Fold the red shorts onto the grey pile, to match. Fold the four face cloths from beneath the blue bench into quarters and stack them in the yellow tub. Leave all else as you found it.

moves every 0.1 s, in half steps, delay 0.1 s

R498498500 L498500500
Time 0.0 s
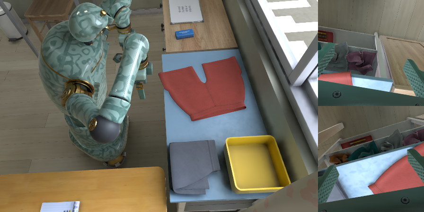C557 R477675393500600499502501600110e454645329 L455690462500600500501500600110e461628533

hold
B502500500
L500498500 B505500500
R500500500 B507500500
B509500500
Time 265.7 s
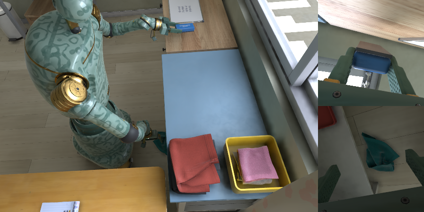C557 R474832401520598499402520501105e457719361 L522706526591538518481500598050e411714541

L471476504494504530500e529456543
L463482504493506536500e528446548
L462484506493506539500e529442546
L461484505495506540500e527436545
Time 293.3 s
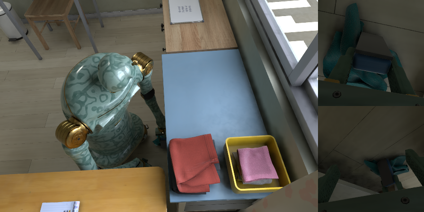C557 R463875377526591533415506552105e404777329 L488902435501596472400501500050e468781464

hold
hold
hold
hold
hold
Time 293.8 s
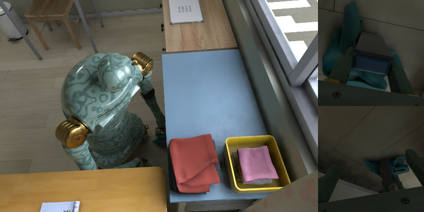C557 R463875377526591533415506552105e404777329 L488902435500596472400500500050e468781464

hold
L501498496509498497500
L498496498515498495500
L498498512515498495500
L497498526513500496500
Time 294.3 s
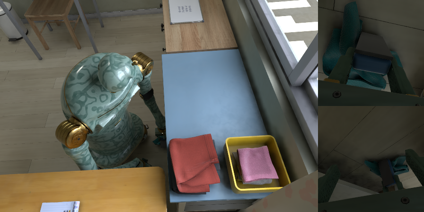C557 R463876377526591533415506552105e404777329 L488901435502597477400501499050e465781464

L498498532509500497500
L498500534509500497500
L498500534509500497500
L496500534507500497500
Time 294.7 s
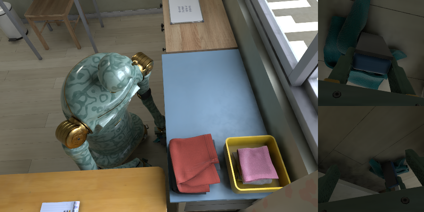C557 R463875377526591533415506552105e404777329 L488901441504599485400504499050e462780465

L496498532504500499500
L498500532504500499500
L499500530
L498500532
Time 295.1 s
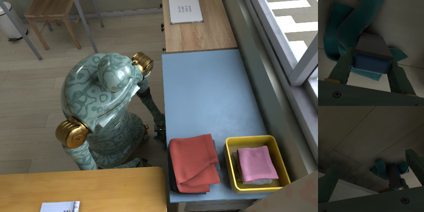C557 R463875377526591533415506552105e404777329 L487901448505599489400505499050e460780468

L498498532502498498500
L499498530
L499500518
hold
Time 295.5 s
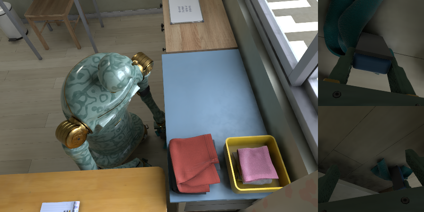C557 R463875377526591533415506552105e404777329 L487901454506599490400506499050e460779471

hold
L500498500
hold
hold
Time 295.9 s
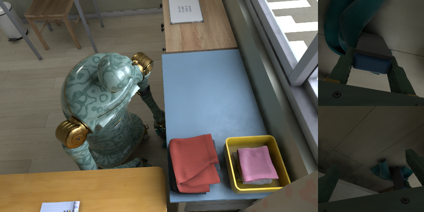C557 R463875377526591533415506552105e404777329 L487901455506599490400506499050e460779471

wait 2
L497496493
L496492489
L494490487
L492488486
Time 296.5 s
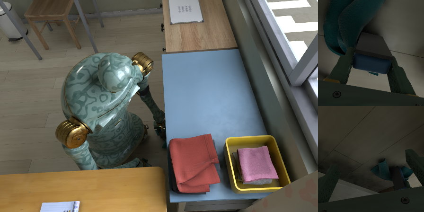C557 R463875377526591533415506552105e404777329 L486900454506599490400506499050e459779471

L490468486500504500500e464488520
L490446486500506500500e447480535
L488434486500506498500
L488432486500508498500
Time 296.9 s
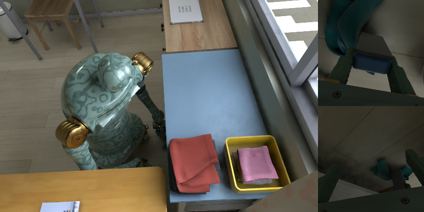C557 R463875377526591533415506552105e404777329 L484894451505599490400506501050e451776475

L486432485502514498500
L486434485504520499500
L484436485504522499500
L484436485504522499500e470476521
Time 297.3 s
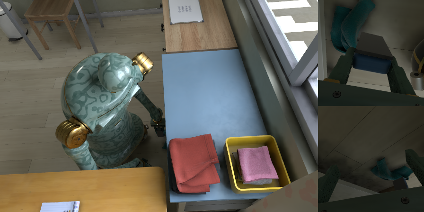C557 R463875377526591533415506552105e404777329 L482880448506599491401507510050e440771479

L484436485506524499500
L486440485506522499500
L490462490504514501500
hold
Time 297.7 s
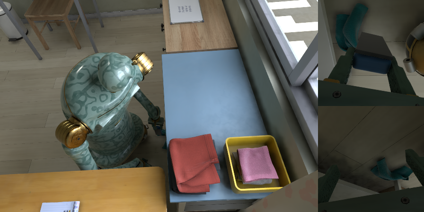C557 R463876377526591533415506552105e404777329 L479867444505600495404507526050e433766483

L500498498
hold
hold
Le513500517
Le527500529
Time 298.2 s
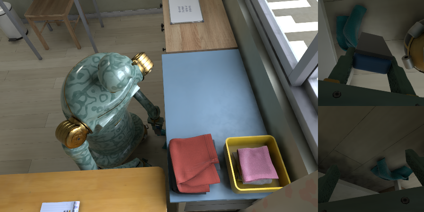C557 R463875377526591533415506552105e404777329 L478865444505600495404506528050e432766483

L501502496498498500500e528502525
L504512480496488499500e508510489
L507524463494478499500
L509530453492470499500
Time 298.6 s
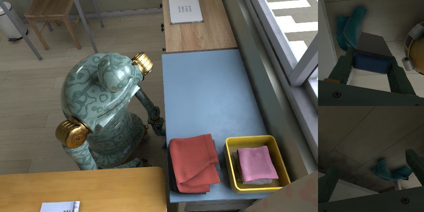C557 R463875377526591533415506552105e404777329 L479867442505600494403507525050e436766486

L511530451492468499500
L512530453492468499500
L511530453492470499500
L511530451492470497500e512518453
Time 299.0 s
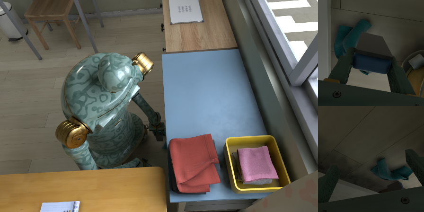C557 R463875377526591533415506552105e404777329 L481873433508599490400508503050e436771474

L511530453492470497500e521518463
L515534464492474497500e526518470
L516538477492480497500
L519540483491482496500
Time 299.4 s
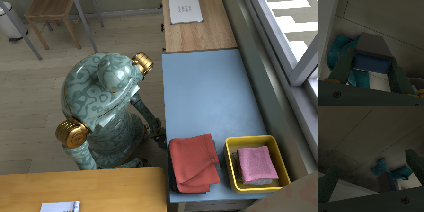C557 R463875377526591533415506552105e404777329 L484880424512598487402510482050e439775465

L519538483491482496500
L521540484491482494500
L521538485493484495500
L518534491495488495500
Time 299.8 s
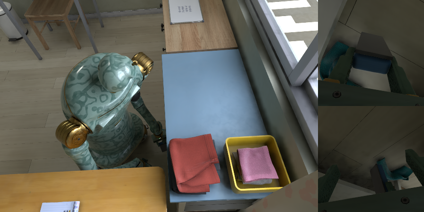C557 R463875377526591533415506552105e404778329 L488889420518597483406511468050e446778459

L517526497497492495500e524506466
L514524501499494496500e521504465
L514524501499494494500e527506464
L517526505499496494500e535506466
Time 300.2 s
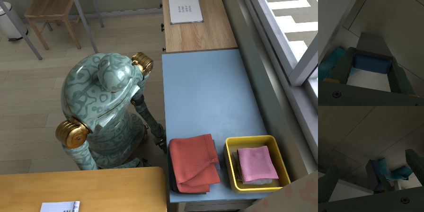C557 R463875377526591533415506552105e404777329 L492896419522596481409513461050e452780452

L514522502499496494500e536504468
L504514509
L498506520502498500500
L496502534504498503500
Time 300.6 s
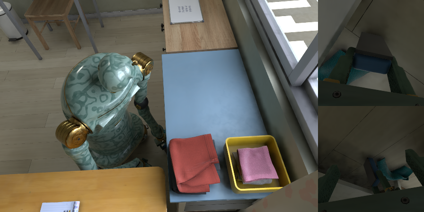C557 R463876377526591533415506552105e404777329 L494900420526595481410517459050e459781446

L495500538503496505500
L493500539501496504500
L495500540501496504500
L493500539501496504500
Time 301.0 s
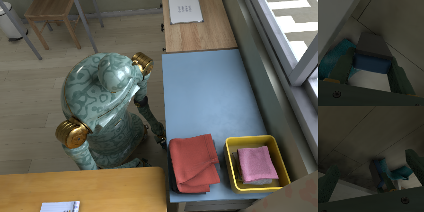C557 R463875377526591533415506552105e404777329 L493901427524596484411515457050e457781451

L495500540501496504500
L493500541503498507500
L493500541503500509500
L491500541503500509500
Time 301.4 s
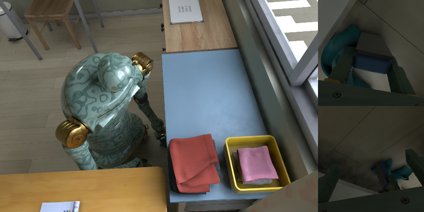C557 R463875377526591533415506552105e404777329 L492901436521597486412513455050e457781457

L491500541503500509500
L491500541504500509500
L491500539503500507500
L496500524501500504500
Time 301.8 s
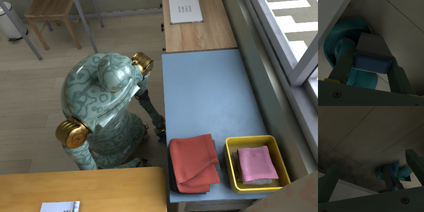C557 R463875377526591533415506552105e404777329 L490901444515598488411508455050e458780464

L498500510
hold
hold
hold
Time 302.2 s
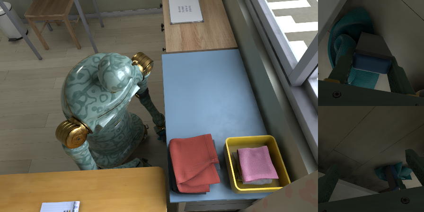C557 R463876377526591533415506552105e404777329 L489901447513599489411506455050e458780466

hold
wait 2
L501498508504512499500
L501498516509526497500
L500500522511532496500
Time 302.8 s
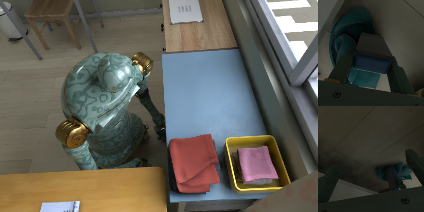C557 R463876377526591533415506552105e404777329 L489901448512599490408508461050e458780466

L500500522509532496500
L500498522509530496500
L500498522511530496500
L502498525511528496500
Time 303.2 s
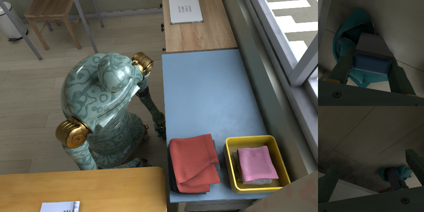C557 R463875377526591533415506552105e404777329 L489901453513599494402512483050e458779469

L503498527513524496500
L503498527513522496500
L501498527513522496500
L503498529513522496500
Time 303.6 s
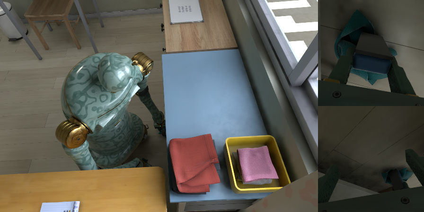C557 R463875377526591533415506552105e404777329 L490901458515599500401515502050e458779470

L504498525513520496500
L501498516509512497500
hold
hold
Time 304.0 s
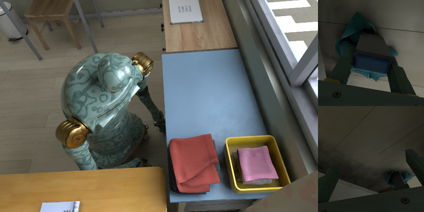C557 R463875377526591533415506552105e404777329 L490900462518598505402517515050e457779470

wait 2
L503500507507506497500
L504500513511510496500
L503498515515512497500
L505498515515512497500
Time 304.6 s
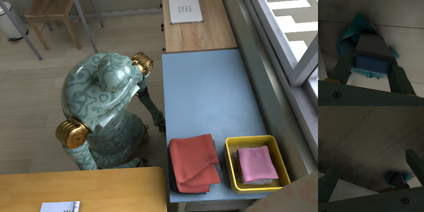C557 R463876377526591533415506552105e404777329 L491901463519598508403517518050e457779469

L505500515515512497500
L503500517515512497500e505502493
L503500517515512497500e505502493
L503500517513512496500
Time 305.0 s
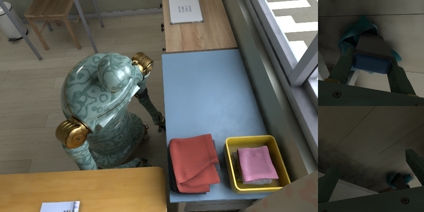C557 R463875377526591533415506552105e404777329 L491901467522596516406517529050e457780466

L502500511509508497500
hold
hold
hold
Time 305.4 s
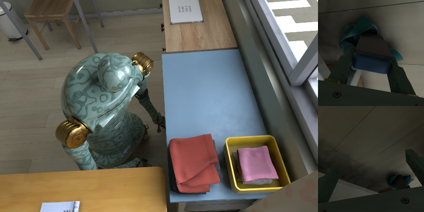C557 R463875377526591533415506552105e404777329 L492901469525594521408517535050e457780465

hold
L497496495498500502500
L494494489495500503500
L492492486493500505500
L494488487493500505500
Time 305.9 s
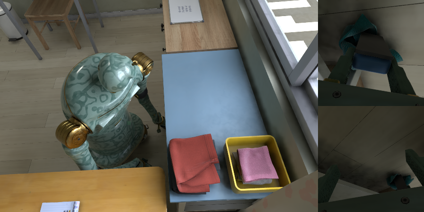C557 R463875377526591533415506552105e404777329 L491900468524595520408516535050e456780466

L496472491493504505500
L493454495493506507500
L491444496490508508500
L491444494492510509500
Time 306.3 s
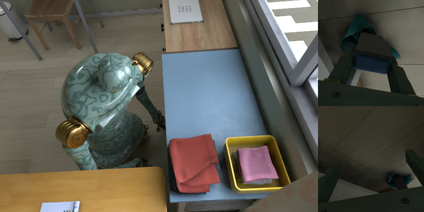C557 R463876377526591533415506552105e404778329 L490895466520597514408514536050e451777473

L489452496494518509500
L489460496498528510500
L488466498498534510500
L486468498499536508500
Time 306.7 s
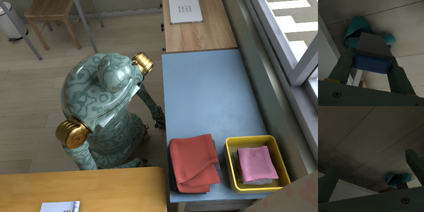C557 R463876377526591533415506552105e404777329 L487885465515599508412509547050e446771485

L484468497499536508500
L486468498500536510500e520478544
L488468498500536510500e525478543
L486468499500536510500e523478541
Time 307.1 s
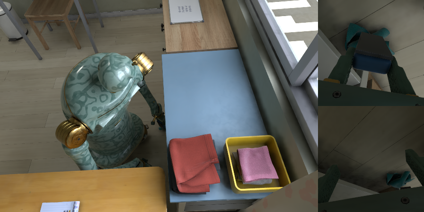C557 R463875377526591533415506552105e404777329 L485878464510599505427504568050e448767494

L484468499501536508500e521478538
L486470498499532508500e522480535
L490480498499520506500
hold
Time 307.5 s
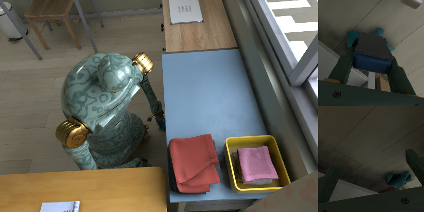C557 R463875377526591533415506552105e404778329 L481871464504600503446500584050e453762502

L500498500500502500500
hold
L501500504500502500500
L497504528502510498500
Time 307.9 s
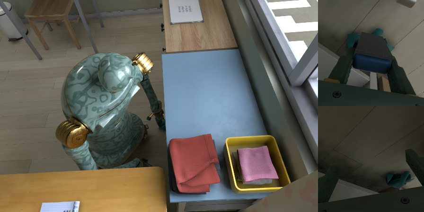C557 R463875377526591533415506552105e404778329 L481870464503600503450499586050e454762503

L494508554505520497500
L489510569507526495500
L489510571507528495500
L489510571507528495500
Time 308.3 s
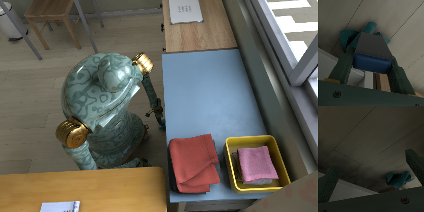C557 R463875377526591533415506552105e404778329 L480872473505600505460497592050e455759506

L491510572507528495500
L489510569507528495500
L490510565507526495500
L493506541505516497500
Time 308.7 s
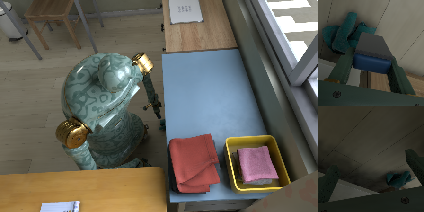C557 R463875377526591533415506552105e404778329 L478874487510599509480494598050e457755510

hold
hold
hold
L502500498
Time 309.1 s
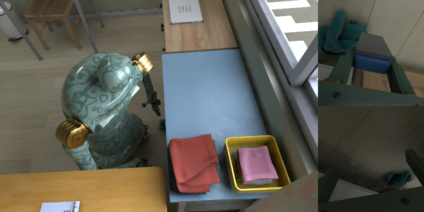C557 R463875377526591533415506552105e404778329 L477875493512599510487492599050e456754511

L503500496 B498500499
L505498495 B496501499
L507498493 B494501499
L510500492 B492501498
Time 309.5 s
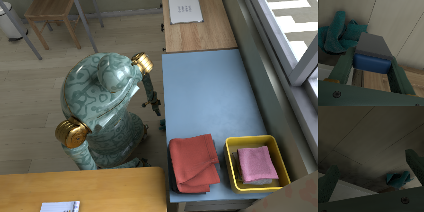C557 R463875378526591533415506552105e403778330 L477875492512599510487492599050e456754511

L512500490500498500500 B491502497
L515498486e514504499 B489502497
L517498485 B487503497
L515498484 B486503497
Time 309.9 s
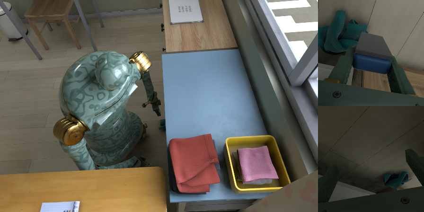C557 R459876380526591533415506552105e400778332 L478875492512599510487492599050e456755513

L515500482500498500500 B485503497
L519500481 B485502496
L519498481500498500500 B484503496
L519498481 B483503496
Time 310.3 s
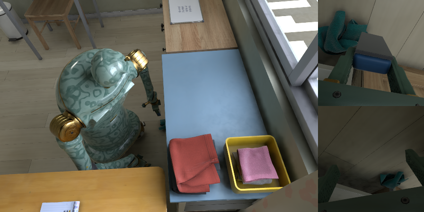C557 R454875384527591532416506553105e395778337 L477875492512599510487492599050e455757516

L519500481 B483503496
L519500481500498500500 B484503496
L519500481 B484503496
L517498482 B485503496
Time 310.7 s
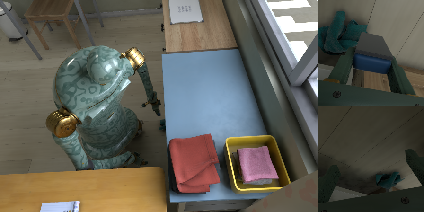C557 R449876389527591532416506554105e389777342 L477875492512599510487491599050e453759518

L516498484 B486503497
L516500484500498500500 B487503497
L514500488 B488502497
L510498489 B490502497
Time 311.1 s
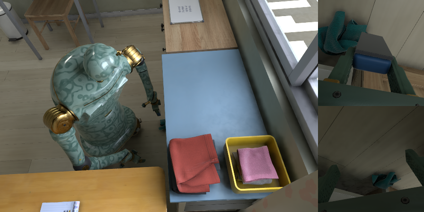C557 R444876392528591532417506555105e384778346 L477875493512599510487492599050e451760521

L509498491 B492501498
L507498491 B494501499
L505498495 B496501499
L502500498 B497501499
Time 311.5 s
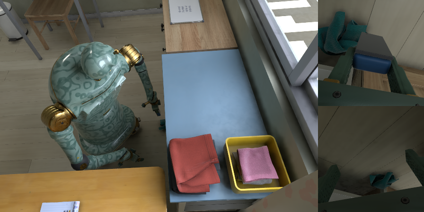C557 R442875394528591532417506556105e381778349 L477875492512599510487492599050e450761522

hold
L500498500
hold
hold
hold
